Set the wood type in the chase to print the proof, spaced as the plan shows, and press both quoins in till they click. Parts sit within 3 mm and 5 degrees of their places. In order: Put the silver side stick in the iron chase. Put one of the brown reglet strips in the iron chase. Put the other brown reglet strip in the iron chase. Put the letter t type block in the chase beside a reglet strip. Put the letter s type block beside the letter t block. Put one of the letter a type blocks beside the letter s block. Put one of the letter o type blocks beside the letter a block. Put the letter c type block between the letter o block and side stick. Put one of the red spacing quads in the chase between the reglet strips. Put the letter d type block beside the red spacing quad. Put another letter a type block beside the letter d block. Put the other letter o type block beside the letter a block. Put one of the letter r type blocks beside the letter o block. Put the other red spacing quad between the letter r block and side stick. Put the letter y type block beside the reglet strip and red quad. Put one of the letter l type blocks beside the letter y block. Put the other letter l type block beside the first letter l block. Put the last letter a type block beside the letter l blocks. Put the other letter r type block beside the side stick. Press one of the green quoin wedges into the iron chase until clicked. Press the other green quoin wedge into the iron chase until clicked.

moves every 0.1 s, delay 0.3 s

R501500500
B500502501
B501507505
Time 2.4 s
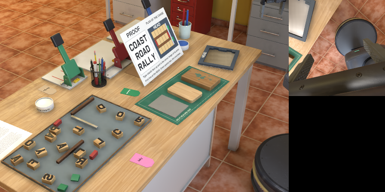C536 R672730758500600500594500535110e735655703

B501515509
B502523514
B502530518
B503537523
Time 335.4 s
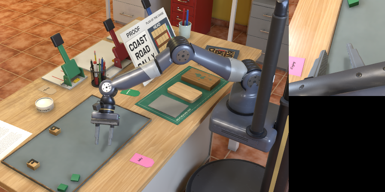C536 R458788560492572431401501512043e539711618

R499499498499500500500
hold
hold
hold
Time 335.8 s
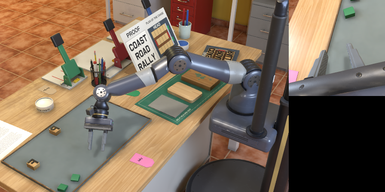C536 R455789556492571430401500512043e537716616

hold
R501498501
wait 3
B500504500
B500516500
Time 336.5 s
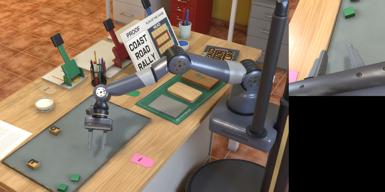C536 R455789556492571430401500512043e537716616

B500531500
B500544500
R501500499 B500551500
B500553500
B500546500
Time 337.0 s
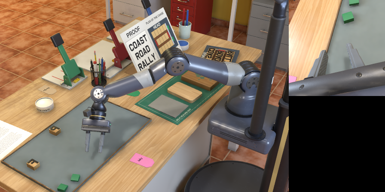C536 R450789548492571430401500512043e530717606

B501533500
B501517500
hold
hold
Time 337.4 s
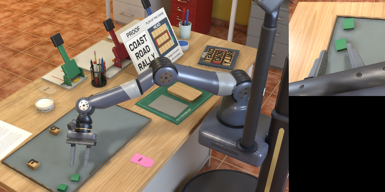C536 R438789530492571430401501512043e519716590

hold
hold
hold
hold
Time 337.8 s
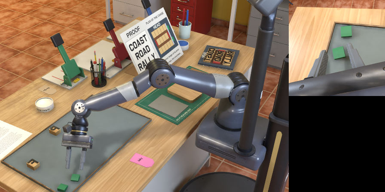C536 R437788529491571430401500512043e519716589

R501500500500500500495
R502503501
R503508502500501501500
R502511502
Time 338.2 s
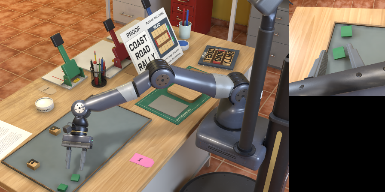C536 R437789529492571430401501512043e519716589

R502512502
R502513501
R501511500
R501509500
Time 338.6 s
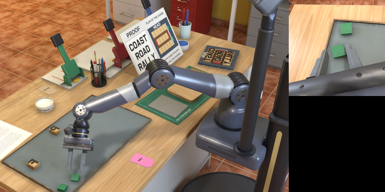C536 R437794529491571430401500513038e518717589

R501506500
hold
hold
R501499501500500500482
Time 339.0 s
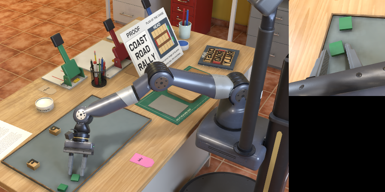C536 R437798529491571430401500513038e517720589

hold
R501499500
hold
hold
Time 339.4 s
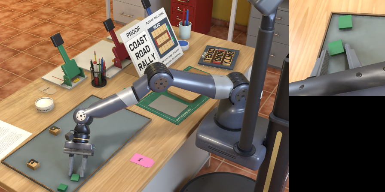C536 R437799529491571430401500513029e517720589

hold
R501493501
R501486501
R502480502
R504476504
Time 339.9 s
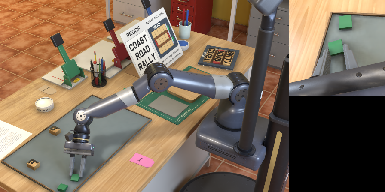C536 R437798529491571430401500513029e518720589

R511478515502500499500
R519481527505501498500
R527486539507501498500
R533489547508500498500
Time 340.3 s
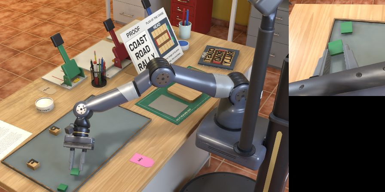C536 R440788534491573432401501514029e520712590

R536491552508500497500
R537492553509500496500
R536493552509500496500
R536493553510500497500
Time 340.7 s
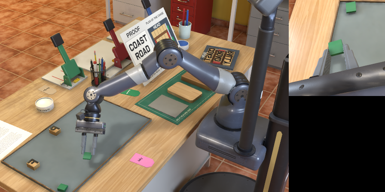C536 R452784552492579439401502515029e529693598

R537492554510500497500
R537492554509500497500
R536492553509501497500
R537492554510501497500
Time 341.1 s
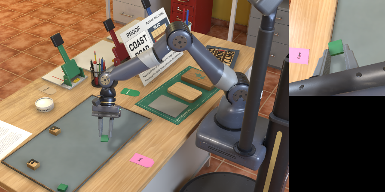C536 R467781575496587451401504516029e540680607

R536492553510500497500
R536493553509500497500
R536494554509501497500
R536494554509501497500
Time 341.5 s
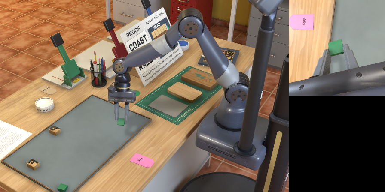C536 R485777601499593464402506518029e551671614

R535495554510500497500
R536496554510501497500
R537496555510501497500
R536497554509501497500
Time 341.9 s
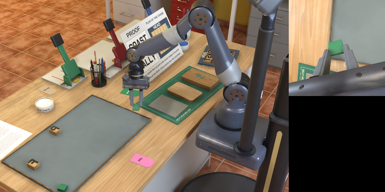C536 R500775624502597477402507520029e562665619

R536498555509501497500
R535498555510501497500
R536499556510500497500
R536500555510500497500
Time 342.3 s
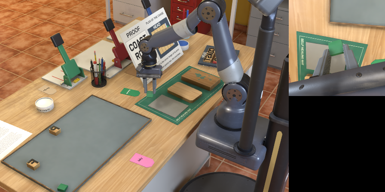C536 R514774644505599488403508522029e571662624

R537500555510501497500
R536500555510501498500
R535501555510501498500
R536502556510501497500
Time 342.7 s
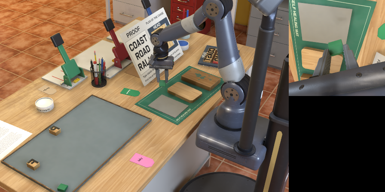C536 R531774671509600503403508525029e577661628

R535502555510501497500
R536503555510501497500
R536503555510500498500
R536503556510500498500
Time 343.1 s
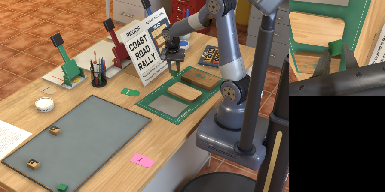C536 R547775694513598517404508527029e580662634

R536504556510501498500
R536505556511501498500
R536505555511501498500
R535505554510501497500
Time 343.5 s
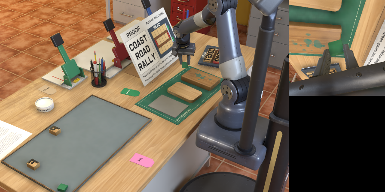C536 R560776715515595528404507529029e583664643

R535505555510501497500
R536506556510501498500
R536506555510500498500
R536506555510500498500
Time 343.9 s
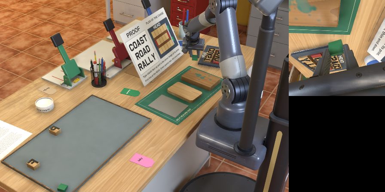C536 R575779738519589541405506531029e586669655

R536506555510501498500
R536506555510501499500
R536506554510501499500
R534506552510500498500
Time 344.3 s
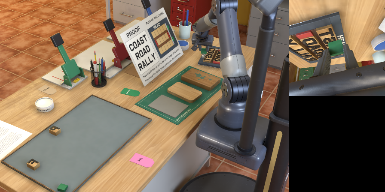C536 R591782762521582553405504532029e591678668

R530505546509500498500
R525504538507501499500
R518502527506501499500
R511501516504500499500
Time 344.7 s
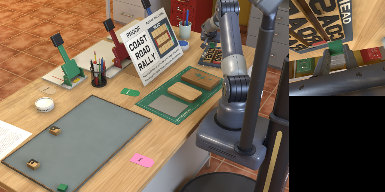C536 R605785783523575563406501533029e597689679

R505500508
hold
hold
hold
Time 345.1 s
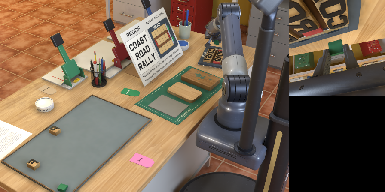C536 R611786792524571566406500534029e600694684

hold
hold
R499499499
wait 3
R501501499502500505500
R501503499504500509500
R501505500505500509500
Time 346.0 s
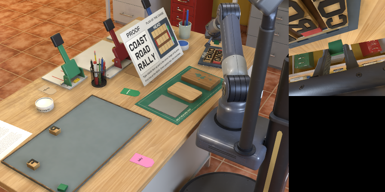C536 R610786792524571567406500534029e599694684

R501506500504500507500
R500506499502500505500
R500506499
R500505499
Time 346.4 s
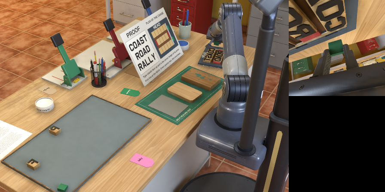C536 R611788792515569571407486533029e602695684

R500503499
R500505499
R500509499
R502506499
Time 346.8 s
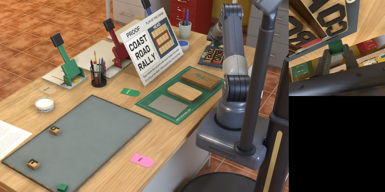C536 R611790792514569571407485533029e603696685

R503501499
R501500498499500496500
R499502499497500491500
R498503499496500490500
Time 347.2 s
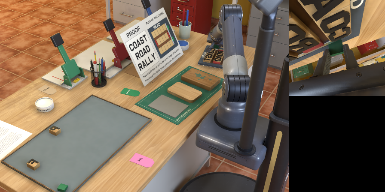C536 R611793792514569571407485533029e603697685

R498503499497500491500
R499502499
R499502499
R499501499
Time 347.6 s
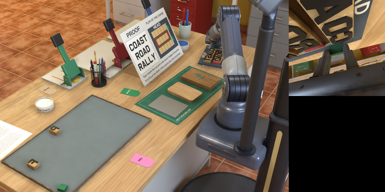C536 R610794792523570568406499534029e600699687

hold
hold
R500499499
hold
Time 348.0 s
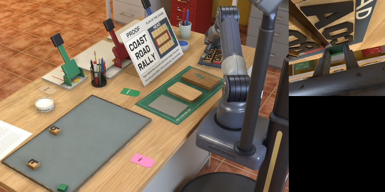C536 R610795792524570568406500534029e599699687

R500502499
R500504499
R500505499
R500507499
R500508499
hold
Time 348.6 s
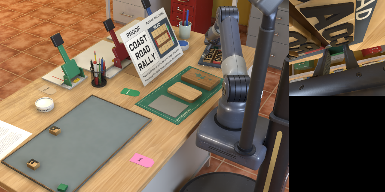C536 R610795792524569568406500534029e599700687

hold
R500503499
R500499499
R500498499
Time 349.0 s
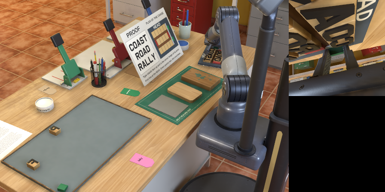C536 R610796792524569568406500534029e599700687

hold
hold
R500498499500500500510
R500498499500500500505
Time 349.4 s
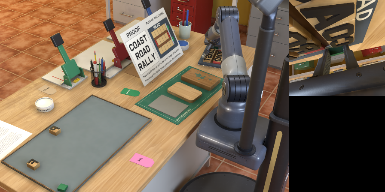C536 R610796792524569568406500534029e599700687

hold
R500499499
hold
R500499499
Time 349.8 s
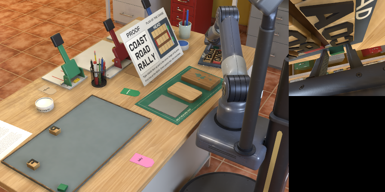C536 R610795792524570568406500534034e599699687

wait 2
R500493499
R500487498
R497481494501501501500
R492478488501503503500
R484480476502507507500
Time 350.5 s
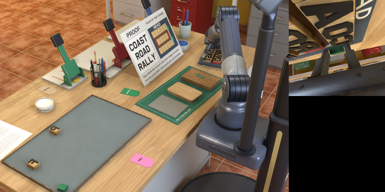C536 R610793792524570568406500534034e599698686

R476485463504511510500
R470490454505513513500
R467493451506514514500
R466495448506515515500
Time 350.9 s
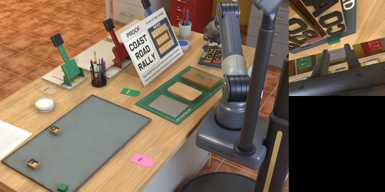C536 R604785782524569568410490543034e596688678

R467495449506515515503
R467495449505515515500
R466496449505515515500
R465496448506516515500
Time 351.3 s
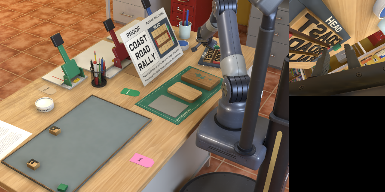C536 R591782763524568569423470557034e588677666

R466496448506515515500
R466496448505515516500
R466497449505515516503
R466498448505515516500
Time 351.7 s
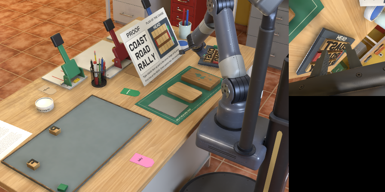C536 R576780740525568569447450568037e581670653

R466499448505515515500
R466499448506515515500
R465500449506515515500
R466500449505515516500
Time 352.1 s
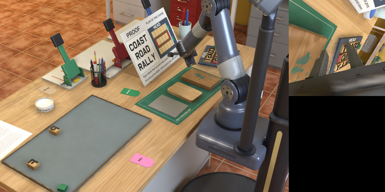C536 R561778718524567570476434572040e574666641

R465501448505515516500
R466502449505515516503
R466503450505515515500
R465503449505515515500
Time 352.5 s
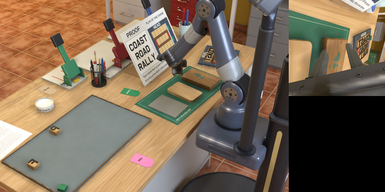C536 R546778695524566571508426567040e567665630

R466503449505515515500
R466504449505515516500
R466504449505514516500
R466504449505514515500
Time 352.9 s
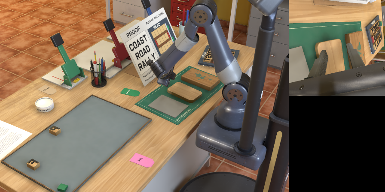C536 R532779673525566571539426555043e558667619

R466505449504515515500
R465506448505515516500
R465505449505514516500
R466505449505514516500
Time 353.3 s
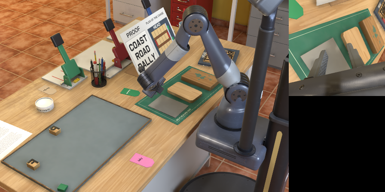C536 R517780651525565572565434537043e549672608

R467506449505514515500
R466506449505514515500
R466506450505514516500
R467506451505514516500
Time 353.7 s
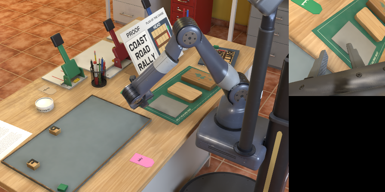C536 R500783625525565572587452513043e541681595

R467507450505514516500
R467507450505514516500
R468506453505513515500
R472505458505512513500
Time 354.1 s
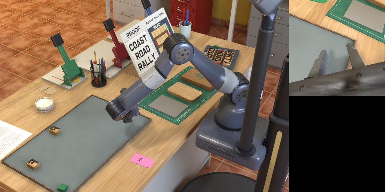C536 R487785606525565572596471493043e533694583

R477504465504510511500
R484503477503506508500
R491502487501503505500
R497500495500502502500
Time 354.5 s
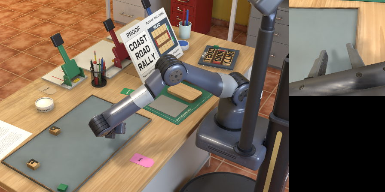C536 R474788585525564572596493473043e526711574

R499499499
hold
hold
hold
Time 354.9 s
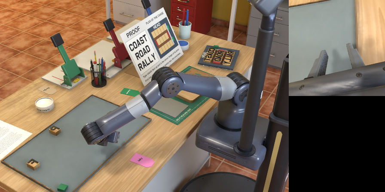C536 R470789580525565572595500468043e525715572

hold
R502499501
R503499501
hold
hold
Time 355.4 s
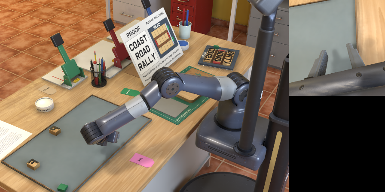C536 R470789580525565572595500468043e525715572

hold
B500502500
B500510500
B500522500
B500534500
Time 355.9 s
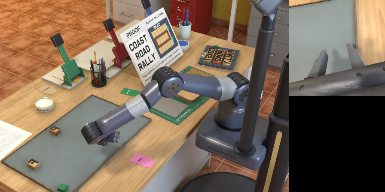C536 R470789580525565572595500468043e525715572

B500543500
B500551499
B500557499
B500561500
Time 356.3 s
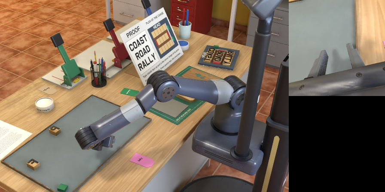C536 R463789569525565572595500468043e518715560

B500565500
B500565499
B500564499
B500561500
